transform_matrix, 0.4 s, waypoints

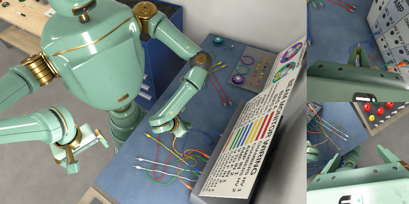R 419 -224 405, 0 0 -100, 0 -100 0, 110. L 424 185 137, 9 66 -74, 99 -13 0, 10. Base. Camera 749 -115 993, -52 23 -82, 55 83 -11
right matrix: 1.000 0.000 -0.001 0.419 0.000 -1.000 0.001 -0.224 -0.001 -0.001 -1.000 0.405; gripper: 0.110
left matrix: 0.100 0.991 0.086 0.424 0.735 -0.132 0.665 0.185 0.670 -0.003 -0.742 0.137; gripper: 0.010
base: 0.000 0.000 0.000

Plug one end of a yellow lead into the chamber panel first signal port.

right matrix: 1.000 0.000 -0.001 0.419 0.000 -1.000 0.000 -0.224 -0.001 0.000 -1.000 0.405
left matrix: 0.422 0.828 0.369 0.452 0.612 -0.561 0.557 0.212 0.669 -0.009 -0.744 0.117; gripper: 0.000
